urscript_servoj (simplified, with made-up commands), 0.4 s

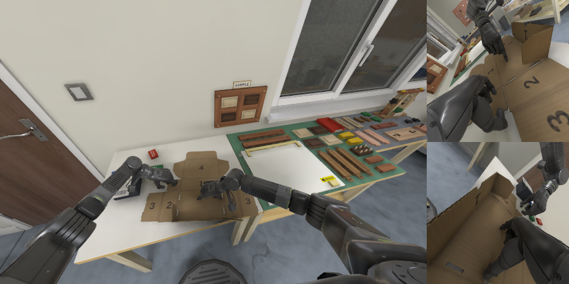R joints 37 31 -67 90 62 -46 -41, 412 -43 13, 16 -1 -99, 12 99 1, 70, tips 12 -12 123, 14 103 125, 6 44 70, -10 41 62, -21 39 57. L joints 47 24 -51 47 98 -71 -93, 504 161 21, 0 -14 -99, 5 99 -14, 20, tips 17 -22 107, 17 -71 107, 6 -43 74, -10 -41 66, -22 -39 59. Torso joints 389. Base. Camera 72 -12 708, 73 -11 -67, -15 -99 0
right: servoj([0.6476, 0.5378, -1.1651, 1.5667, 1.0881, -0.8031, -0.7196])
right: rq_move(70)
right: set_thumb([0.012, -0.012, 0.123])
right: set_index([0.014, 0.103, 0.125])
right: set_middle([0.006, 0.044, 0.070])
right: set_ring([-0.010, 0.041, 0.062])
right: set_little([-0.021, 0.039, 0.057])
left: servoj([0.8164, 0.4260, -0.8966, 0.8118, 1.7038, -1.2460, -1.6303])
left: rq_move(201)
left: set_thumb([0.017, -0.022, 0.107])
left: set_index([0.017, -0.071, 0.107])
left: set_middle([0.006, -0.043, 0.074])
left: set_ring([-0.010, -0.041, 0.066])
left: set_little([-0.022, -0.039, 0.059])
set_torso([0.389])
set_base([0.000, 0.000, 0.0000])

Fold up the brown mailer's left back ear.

right: servoj([0.6379, 0.5348, -1.1707, 1.5364, 1.1113, -0.7866, -0.7569])
right: rq_move(110)
right: set_thumb([0.014, -0.006, 0.125])
right: set_index([0.015, 0.099, 0.126])
right: set_middle([0.006, 0.044, 0.067])
right: set_ring([-0.010, 0.042, 0.059])
right: set_little([-0.021, 0.041, 0.053])
left: servoj([0.8934, 0.3324, -0.9173, 0.6077, 1.6844, -1.2989, -1.7428])
left: rq_move(202)
left: set_thumb([0.017, -0.022, 0.106])
left: set_ring([-0.010, -0.041, 0.065])
left: set_little([-0.021, -0.039, 0.059])
